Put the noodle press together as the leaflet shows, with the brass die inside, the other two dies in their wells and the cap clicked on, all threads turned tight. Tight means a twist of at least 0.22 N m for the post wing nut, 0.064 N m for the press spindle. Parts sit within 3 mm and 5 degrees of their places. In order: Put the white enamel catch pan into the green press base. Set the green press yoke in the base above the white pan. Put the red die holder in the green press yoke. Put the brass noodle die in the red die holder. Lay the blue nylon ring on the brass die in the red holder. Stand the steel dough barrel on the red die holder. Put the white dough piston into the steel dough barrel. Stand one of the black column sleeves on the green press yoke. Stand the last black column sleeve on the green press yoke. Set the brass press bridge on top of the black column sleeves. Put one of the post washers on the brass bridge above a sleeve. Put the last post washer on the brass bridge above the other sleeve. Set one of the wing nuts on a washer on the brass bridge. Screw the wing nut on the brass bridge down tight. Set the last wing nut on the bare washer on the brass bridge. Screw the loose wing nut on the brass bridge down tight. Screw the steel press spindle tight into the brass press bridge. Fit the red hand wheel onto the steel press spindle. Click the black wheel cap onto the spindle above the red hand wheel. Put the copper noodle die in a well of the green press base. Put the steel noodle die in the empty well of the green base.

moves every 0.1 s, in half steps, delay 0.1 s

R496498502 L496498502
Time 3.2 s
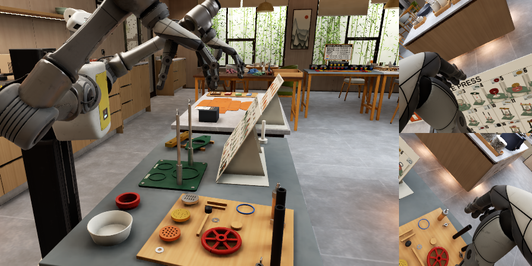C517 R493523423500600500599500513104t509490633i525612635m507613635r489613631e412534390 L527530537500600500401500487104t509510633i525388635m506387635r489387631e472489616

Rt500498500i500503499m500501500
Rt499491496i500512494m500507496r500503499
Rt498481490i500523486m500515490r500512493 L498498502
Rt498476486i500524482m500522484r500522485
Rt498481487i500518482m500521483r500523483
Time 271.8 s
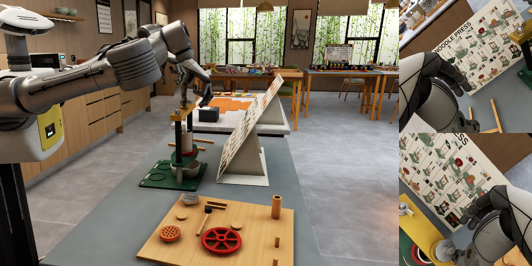C517 R493550508474597499596526506050t513517634i526583635m506583635r489543571e463511421 L470541584500600500402500522049t513482634i525417636m507416635r489457571e381516643

R486498529
Rt500502500
Rt501504500
Rt501505500
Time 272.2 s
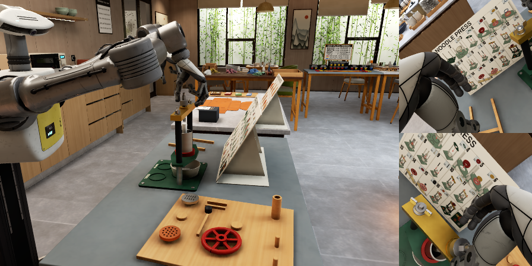C517 R491550513474597498596526506055t512512634i526583635m506583635r489543571e463511424 L469541585500600500402500522049t513482634i525417636m507416635r489457571e381516643

Rt501507500
R500500504t501508500
R505502518
R512504523t502509499
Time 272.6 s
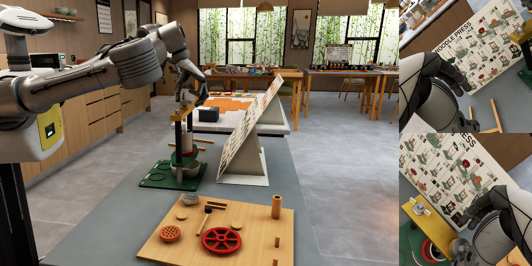C517 R491550513474597498596526506054t512513634i526583635m506583635r489543571e463511426 L469541584500600500402500522049t513482634i525417636m507416635r489457571e381516643

R519504521t502511499
R527502508t502512499
R530502492t502512499
R526504476t502511499
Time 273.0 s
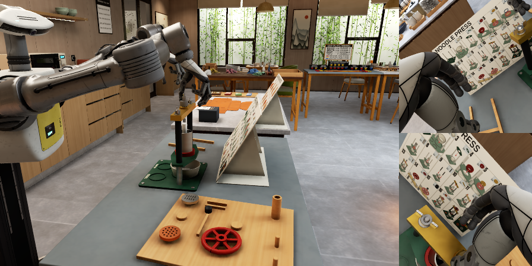C517 R495551518474596498596526506049t513518634i526583635m506583635r489543571e464512430 L469541585500600500402500522049t513482634i525417636m507416635r489457571e382516643

R522504464
R513502457t500501500
R505498456t499495501e496498468
R491498463t499493501
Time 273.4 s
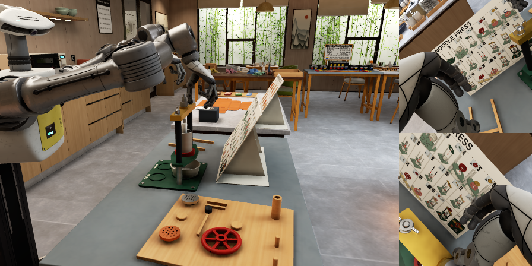C517 R500551511474596499596526506041t515526633i526583635m506583635r489543571e463512423 L470541584500600500402500522049t513482634i525417636m507416635r489457571e382516643

R474498470
R463498483t499496500
R460498499
R463498519t500499500
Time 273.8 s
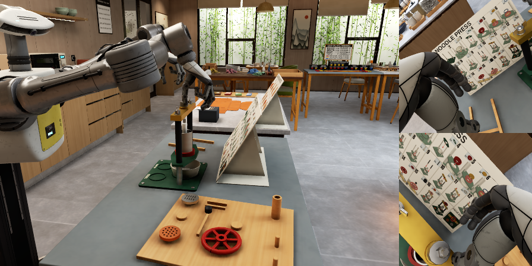C517 R494551506474597499596526506048t513519634i526583635m506583635r489543571e462512418 L469541584500600500402500522049t513482634i525417636m507416635r489457571e381516643

R470498534
R478498532500500496500
R485496513501500488500
R488494497501500480500
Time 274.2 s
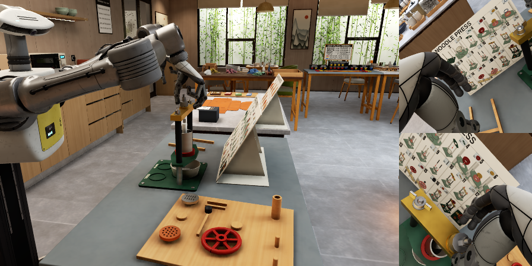C517 R489551512477597498597523506049t513518634i526583635m506583635r489543571e463511423 L470541585500600500402500522049t513482634i525417636m507416635r489457571e381516643

R487492491502500474500
R486494495502500474500
R488494497502500478500
R492496497501478484500
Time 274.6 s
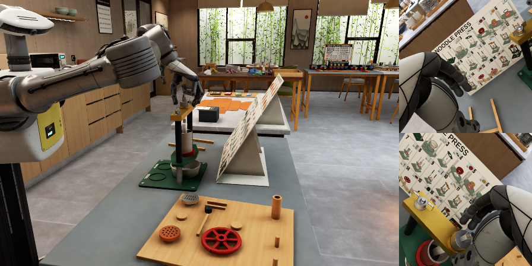C517 R487550512495600500600505506049t513518634i526583635m506583635r489543571e462510420 L469541584500600500402500522049t513482634i525417636m507416635r489457571e381516643

R496498496502434494500e494522444
R498500496500404500500t501504500i500497500m500497500
R500498494502394500500t501507500i500493500m500494500
R500498496502394502500t502510500i500490500m500491500
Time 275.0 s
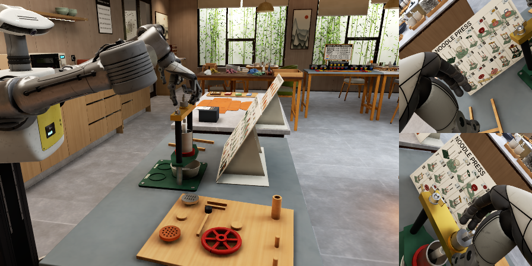C517 R487550512500600498584501554045t514520634i526581635m506581635r489543571e460516408 L469541584500600500402500522049t513482634i525417636m507416635r489457571e381516643

R498498498502394502500t502510500i500489500m500490500
R500496498502394502500t500502500i500498500m500499500
R500496498504394502500t501514496i499493498m500494498r500500498
R498498498502392502500t503527490i498486495m500488495r500500497
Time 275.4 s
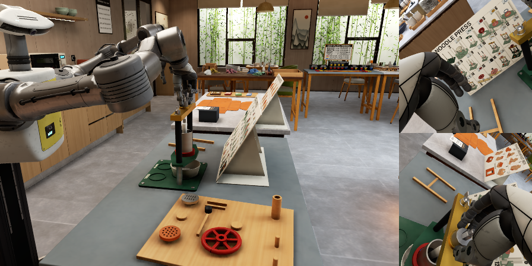C517 R487550511501600498521502598028t515529634i526572636m506573635r489543571e461522406 L469541584500600500402500522049t513482634i525417636m507416635r489457571e381516643

R498498498502392502500t504536485i498480494m499482493r500500497
R498496500502416502500t503533486i498481494r500500497
R496496500502458502500t503533486r500500497
R496498500500510502500t503533486r500500497
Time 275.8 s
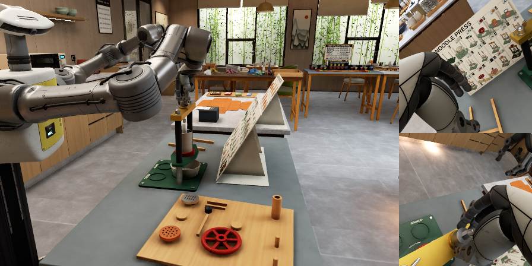C517 R487550511501600500455500589020t516533633i526569635m505569634r489543566e465527416 L470541584500600500402500522049t513482634i525417636m507416635r489457571e381516643

R498498498498558502500t503531487i497484494m501487495r500501497
R498498498500586500500t502529489i497485495m501489496r500501497e480472441
R498498498500596500500t502526490i497486495m500489496r500501497
R498498498502596500500t502524491i497488496m500491496
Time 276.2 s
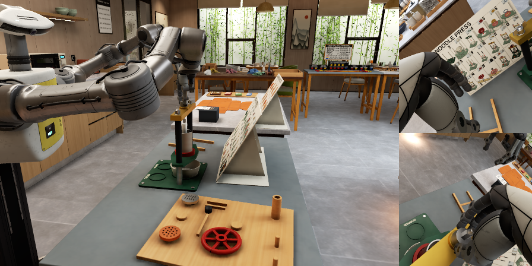C517 R487550511500600499508501600021t516533633i526569635m507569634r489544562e461522406 L469540584500600500402500522049t513482634i525417636m507416635r489457571e381516643

R498498500502596500500t501521493i498489497m500491497r500501498
R498498500502596498500t501520494i498490497m500492497
R498496498502596498500t501520494m499492497r500502499
R498498498500598500500t501520494i498492497m499493497
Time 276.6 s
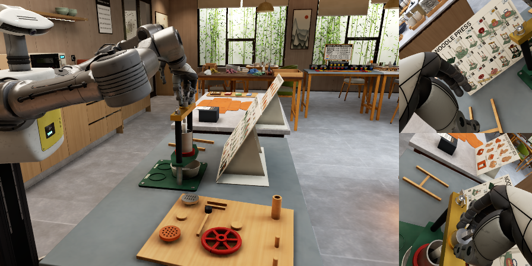C517 R487550511500600500564501577022t515531634i526569635m507569634r489545561e459515405 L469541584500600500402500522049t513482634i525417636m507416635r489457571e381516643

R500498498500598500500t501518494
R500498500500598498500t501519494
R500498496498598498500t502523492i497491497m500490496
R500498498498596500500t502527490i497489497m500489496e496440592
